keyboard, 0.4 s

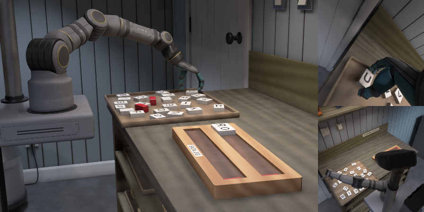R 116 338 1738, 0 100 0, 99 0 -10, 55, tips 13 6 104, 18 73 105, 3 73 105. Base. Camera 369, -1 23 97, 100 3 0

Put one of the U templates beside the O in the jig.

> a3 f1 w1
